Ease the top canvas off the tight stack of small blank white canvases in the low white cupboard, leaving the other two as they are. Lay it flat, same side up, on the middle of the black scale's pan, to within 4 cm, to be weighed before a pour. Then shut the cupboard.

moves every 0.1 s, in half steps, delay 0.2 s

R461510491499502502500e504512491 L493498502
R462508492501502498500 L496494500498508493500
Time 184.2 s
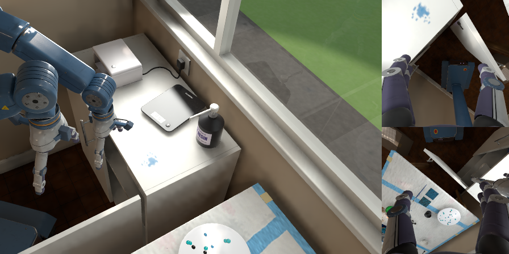C550 R439669365494600499523502597126t500425646i512574647m488574647e362635351 L455718413500600500478500402126t500575645i512426647m488426647e380620430

R476508490502502494500 L496496500498518484500
R489496496503500488500 L493496502496526477500
R490480498502500484500 L488492502498528473500
R483500495501500487500e502492490 L486490503498528473500
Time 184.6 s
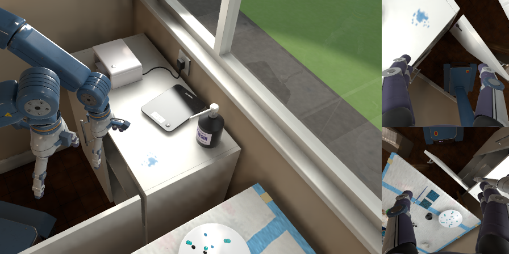C550 R440668364497600500524501597126t500425646i512574647m488574647e364640350 L456718413510600498467501406126t500575645i512426647m488426647e377615431

R486498492501502486500 L488492502500526474500
R493502491503502486500 L490496503501526475500
R503492493503500482500 L491496501504528474500
R503470497503500475500 L490492503504526474500
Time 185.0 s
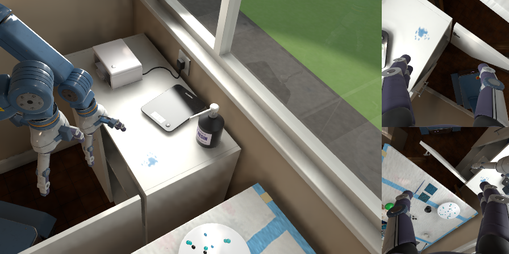C550 R443670363502600501526499597126t500425646i512574647m488574647e365642349 L454717413528596494449509414126t500575645i512426647m488426647e372608432

R493482497504502480500 L485490505504526474500
R497484497504500480500 L485492505506526474500
R513458499504498469500 L490494503507524472500
R510460496503500471500 L489494500507524472500
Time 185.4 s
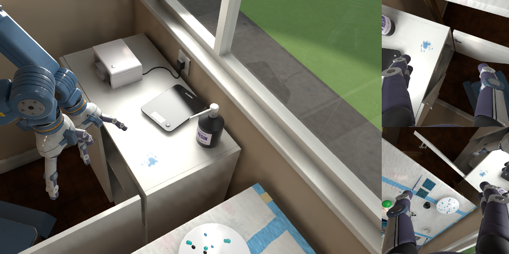C550 R449667362513599503526494596126t500425646i512574647m488574647e365640348 L453715414545589490437524426126t500575645i512426647m488426647e368603433

R504476495503502477500 L486492503508522473500
R508456497505500472500 L488492502511522472500
R495484491503502482500 L487492501511522472500
R498488488504502480500 L487494501511522472500
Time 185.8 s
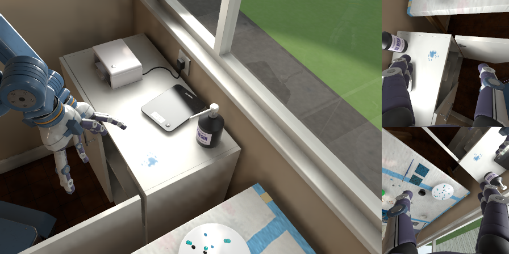C550 R457658362530595505525487596126t500425646i512574647m488574647e363635348 L452714414560579487432542440126t500575645i512426647m488426647e365601433

R500486489503502482500 L488494502513520473500
R501486492503502482500 L490494503514518471500
R493480491503502482500 L490492504514518471500
R490482492503502482500 L488494504516518470500
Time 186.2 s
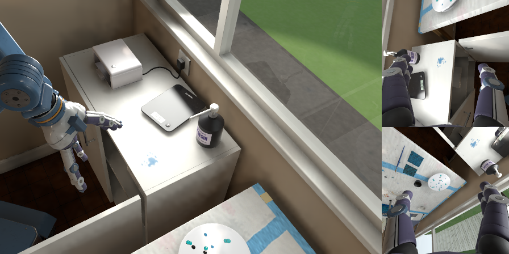C550 R464653361542590506525482595126t500425646i512574647m488574647e362632347 L450712414573566483435561456126t500575645i512426647m488426647e365601433

R492484493503502482500 L488494502516516470500
R493484491502500484500 L491496501516514470500
R493486491502500484500 L491496501518514471500
R488482491502502484500 L490494503518512471500
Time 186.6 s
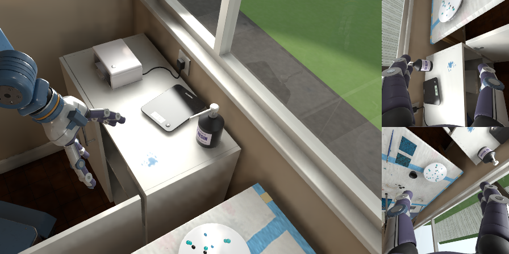C550 R469647359553584508523477595126t500425646i512574647m488574647e363634346 L449711414584551481446579472126t500575645i512426647m488426647e369604433

R488486493501502486500 L490496503518512471500
R489466496501500481500 L493496502519510469500
R481488493501500487500 L490496503521508469500
R481494493503500488500 L490498503521508469500
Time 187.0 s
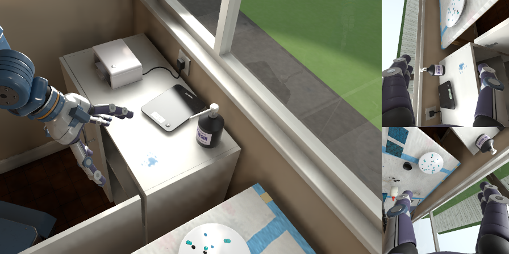C550 R474641358562578508521474594126t500425646i512574647m488574647e362631345 L448710415592534479463592488126t500575645i512426647m488426647e374610431

R485490494502500490500 L496498500521508469500
R481458499500500483500e493472495 L497500501515504478500
L492496503506502490500
hold
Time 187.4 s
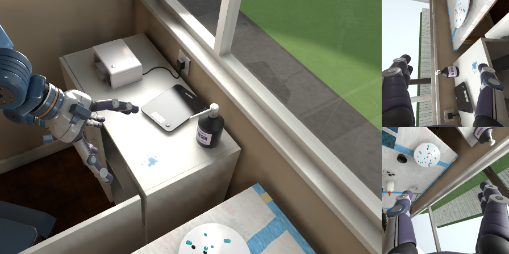C550 R476637357567574508520471594126t500425646i512574647m488574647e362630344 L447710415596518478482598503126t500575645i512426647m488426647e379617430

R473506498
hold
hold
hold
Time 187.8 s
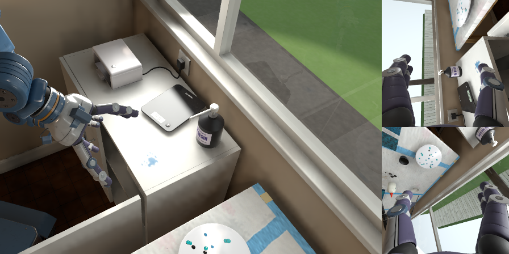C550 R476639357566575508521472594126t500425646i512574647m488574647e363633344 L447709415596518478483598504126t500575645i512426647m488426647e379618431

hold
L494498500
L493498502
hold
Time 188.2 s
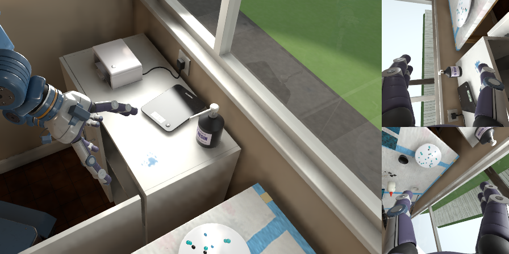C550 R476639357566575508521472594126t500425646i512574647m488574647e363633344 L447709415596518478483598504126t500575645i512426647m488426647e379618430

hold
hold
hold
R470504499 L498500499
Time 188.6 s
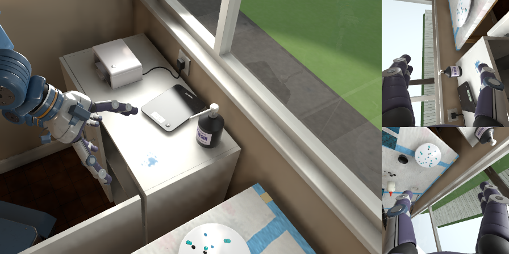C550 R476638357566574508521472594126t500425646i512574647m488574647e363633344 L446709415596517478483598504126t500575645i512426647m488426647e379617431

R470510499e495496496 L497506501e510526496
R471502502e493498495 L497514501e510534497
R468514500e495506496 L496518500e510540497
R468542498e500522496 L496522500e510544495
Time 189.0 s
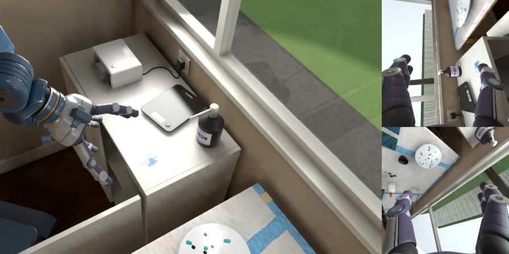C550 R476638357567573508520471594126t500425646i512574647m488574647e362634344 L447711415596518478483598504126t500575645i512426647m488426647e379619431

R471548497e498528495 L497532501e510552497
R473552498e500534496 L497538501e512558498
R471556497e507556494 L497542501e514562497
R470558499e507556494 L497546501e515566495
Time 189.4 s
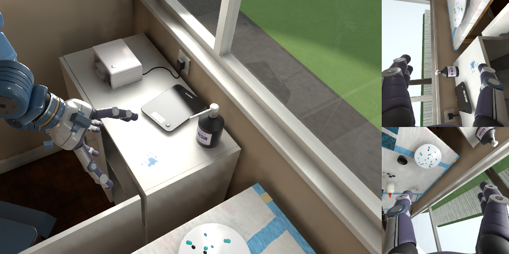C550 R476646357567574508520471594126t500425646i512574647m488574647e363641344 L446718415596518478483598504126t500575645i512426647m488426647e379626431

R475514503e500542496 L498548499e513566494
R477462510e493522497 L498542499e510562496
R472462511e493522495 L493540502e512562498
R472462511e495522496 L495540502e510560497
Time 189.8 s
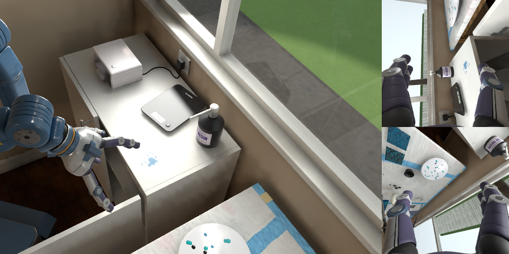C550 R476667356559580507524474594126t500425646i512574647m488574647e364655344 L447728415596518478483598504126t500575645i512426647m488426647e380636430

R477468508e495524496 L497540501e510560497
R479472509e495524496 L500540500e510558497
R477474508e495526496 L497542501e510562497
R477474510e495528496 L496542500e510562497
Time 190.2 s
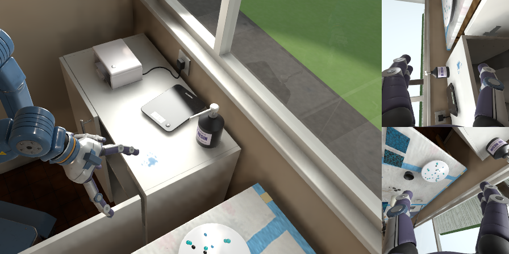C550 R475675356560580507524474594126t500425646i512574647m488574647e364663344 L446737415596517478483598504126t500575645i512426647m488426647e380646430

R477472508e495526496 L496538500e510560497
R477472508e495524496 L497538501e510558497
R478474506e495524496 L497540501e512558498
R477476508e495526496 L496542500e510560497
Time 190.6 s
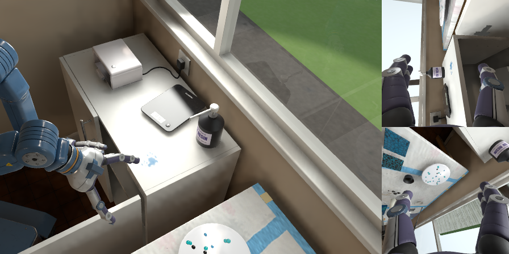C550 R475684356561579507524474594126t500425646i512574647m488574647e364672344 L446746415596517478483598504126t500575645i512426647m488426647e380655430

R479474509503498477500e495526496 L496538500e508558497
R479476509e495528496 L497540501e508560497
R477484508e495530496 L497544501e512564498
R478488506e497532497 L497546501e512566496
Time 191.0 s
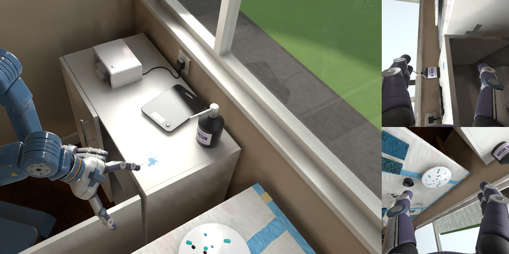C550 R475692356562578507523473593126t500425646i512574647m488574647e364681344 L446755415596517478483598504126t500575645i512426647m488426647e380664430

R478488506e497532497 L497546501e512566496
R478482506e495530496 L497542501e510562497
R477482508e495530496 L497542501e510560497
R477484508e497530497 L497542501e510562496
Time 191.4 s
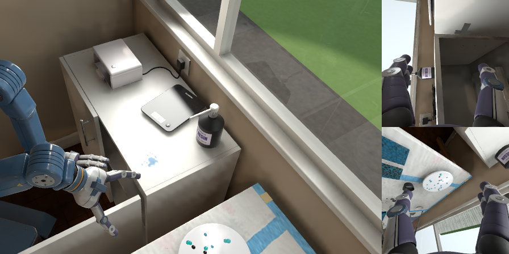C550 R475703356562578507523473593126t500425646i512574647m488574647e364692344 L446766415596517478483598504126t500575645i512426647m488426647e380674430

R480486507e497532497 L497544501e510562496
R480486507e497530497 L498544499e510562496
R480488507e497532497 L496544499e510562496
R480488507e497530497 L496542500e510562497
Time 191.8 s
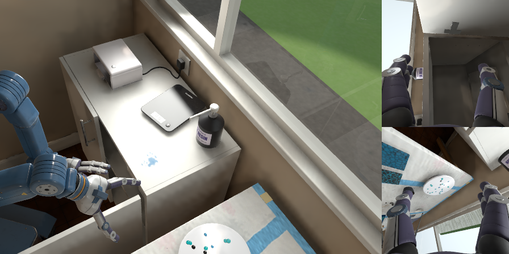C550 R475712356562578507523473593126t500425646i512574647m488574647e364701344 L446776415596517478483598504126t500575645i512426647m488426647e380684430

R480486507e497530497 L497540501e510560497
R478490506e497532497 L497540501e510560497
R481492505500498483500e497534497 L497542501e510560497
R481490505e497532497 L497542501e510562497
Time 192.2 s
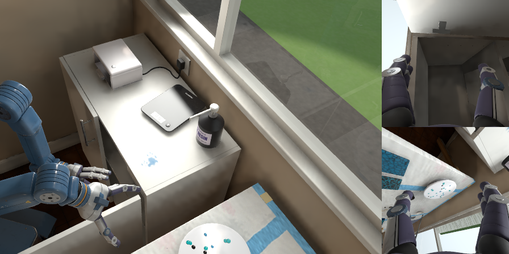C550 R475721356562578507523473593126t500425646i512574647m488574647e364711344 L446785415596517478483598504126t500575645i512426647m488426647e380693430

R480492507e497532497 L497544501e512564498
R480494507e497534497 L497544501e512564498
R483496506e497536497 L497546501e510564496
R483494506e497534497 L498542499e510562496
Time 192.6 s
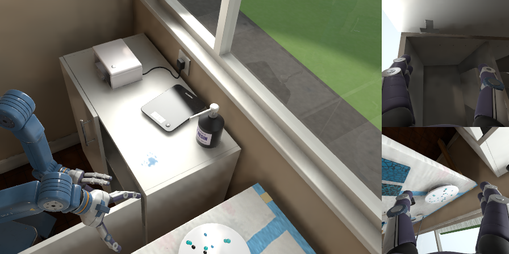C550 R475730356563577507523473593126t500425646i512574647m488574647e364720344 L446795415596517478483598504126t500575645i512426647m488426647e380703430

R481494505e497532497 L498540499e510560497
R481490505e497532497 L497538501e507556498
R483486506e494524498 L497532501e505552498
R483480506e490508498 L497526501e505546498
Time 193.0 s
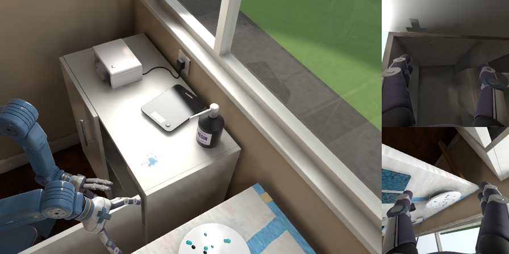C550 R475739356564577507523472593126t500425646i512574647m488574647e364730344 L446804415596517478483598504126t500575645i512426647m488426647e380713430

R481482505501498487500e490502498 L497518501e505538498
R480504501e495506496 L497510501e504532500
Re499508497 L498506499e510524497
R484516498500500500500e501502496 Le510520496
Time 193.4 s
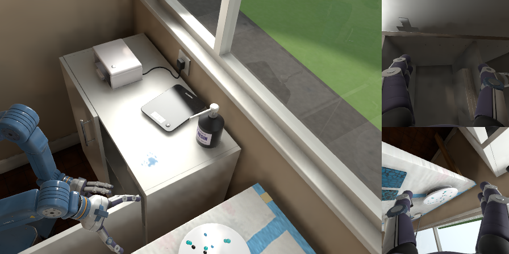C550 R475736357569572508520471594126t500425646i512574647m488574647e362732344 L446808415596517478483598504126t500575645i512426647m488426647e379717431

Re499500497
L497498501
hold
hold
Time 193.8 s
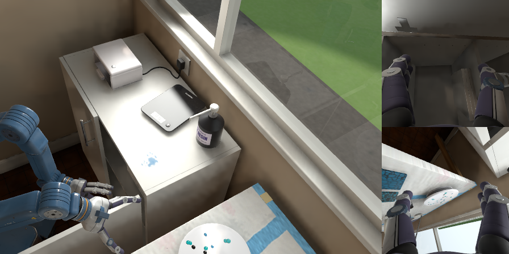C550 R475737357569572508520471594126t500425646i512574647m488574647e362732344 L446809415596518478483598504126t500575645i512426647m488426647e379718431

L518498520499494497500
L550498548499484497500
L572500567500478500500
L578500574500476500500
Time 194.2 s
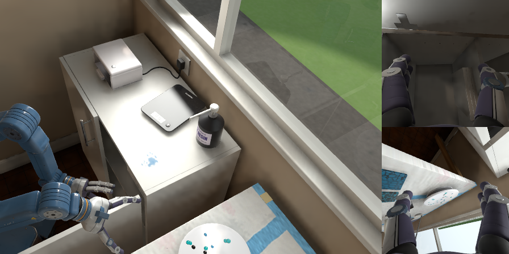C550 R476737357569572508520471594126t500425646i512574647m488574647e362732344 L451809420597516483484599503126t500575645i512426647m488426647e380719435

L576498573500476500500
L576498573500476500500
L576498573501476498500
L578498574501474498500
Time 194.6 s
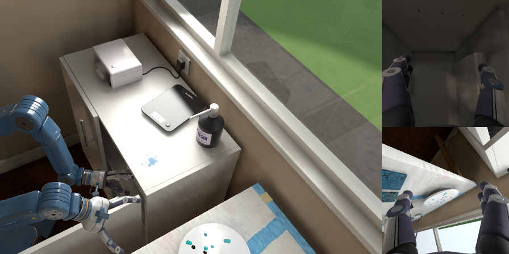C550 R476737357569572508520471594126t500425646i512574647m488574647e362732344 L469809435599516500484599500126t500575645i512426647m488426647e383722447

L577498571500476500500
L577498571500480500500
L576498573500482500500
L575500572500484500500
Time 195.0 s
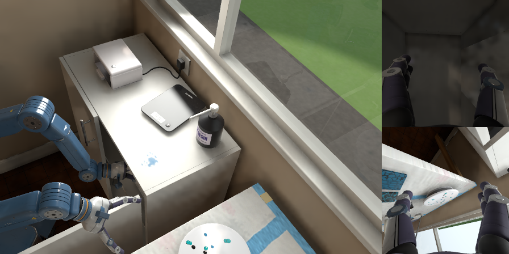C550 R476737357569572508520471594126t500425646i512574647m488574647e362732344 L486809451597516516485599497126t500575645i512426647m488426647e386729451

L575500572500484500500
L575500572500482500500
L568502568500484500500
L554506558500488500500
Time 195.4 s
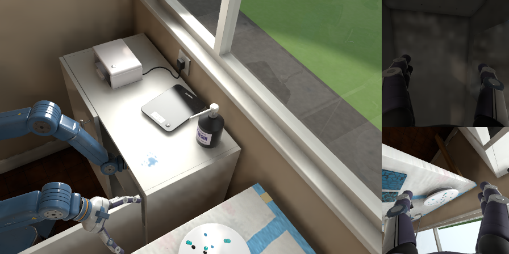C550 R476737357569572508520471594126t500425646i512574647m488574647e362732344 L504810468595516528485599495126t500575645i512426647m488426647e390740454

R479506498 L545510550501492498500
L532516538501494498500
L516512524
hold
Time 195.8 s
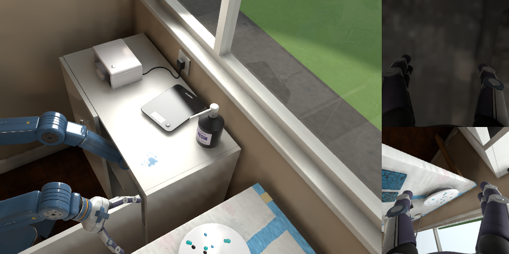C550 R476737357569572508520471594126t500425646i512574647m488574647e363733344 L515813479593515535486599494126t500575645i512426647m488426647e392756455

hold
hold
L490498503
hold
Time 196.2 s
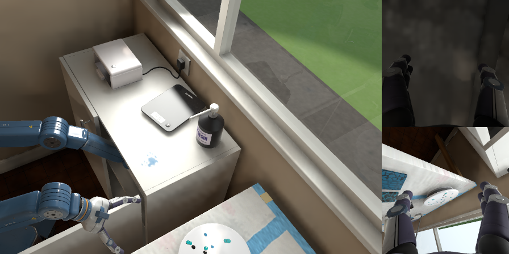C550 R475737357569572508520471594126t500425646i512574647m488574647e363733344 L517813480593515535486599494126t500575645i512426647m488426647e393758454

L488498502
L488504502
L490512503
L490514503
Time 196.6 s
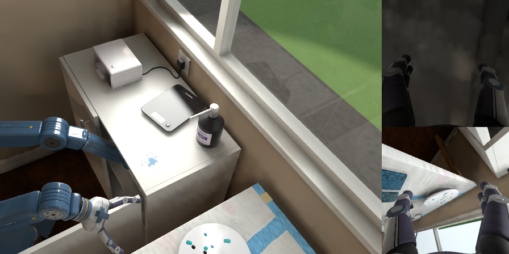C550 R475737357569572508520471594126t500425646i512574647m488574647e363733344 L517814479593515535486599494126t500575645i512426647m488426647e393759454

L488512504
L486508503
L486504503t500504498
L485502500t500506498
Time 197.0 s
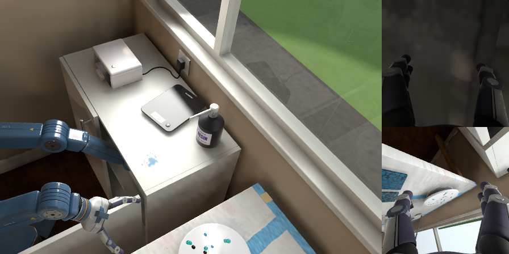C550 R475737357569572508520471594126t500425646i512574647m488574647e363733344 L517816479593515535487599494126t500571647i512426647m488426647e393762454

L479502498t500507497
L471502491t500508496
L467502487t500508496
L465502486t500510496
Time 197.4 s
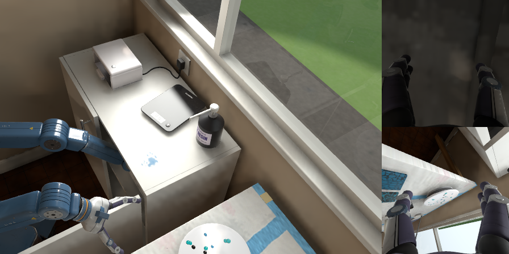C550 R475737357569572508520471594126t500425646i512574647m488574647e363733344 L515816478593514535487599494126t500571647i512426647m488426647e393759454

L465504484t500510496
L465506484
L465506484t500509496
L465506484
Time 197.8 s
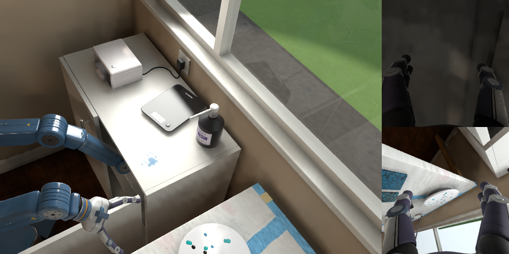C550 R475737357569572508520471594126t500425646i512574647m488574647e363733344 L509816475593514535487599495126t500573646i512426647m488426647e392752453

L470506484t500509495
L478506489t500509495
L488506497t500509495
hold
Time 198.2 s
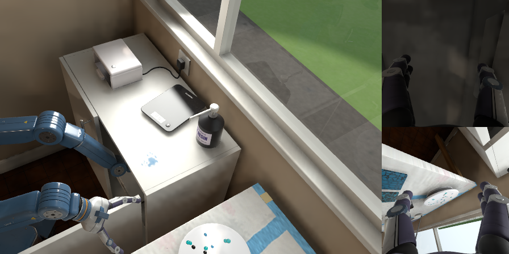C550 R475737357569572508520471594126t500425646i512574647m488574647e363733344 L504816471593514535487599495126t500574646i512426647m488426647e392748452

Lt500510495
L493504502t500500498i500505500m500505500
L493490502t500490503i500509503m500509503
L489478500t500477505i500518505m500518505
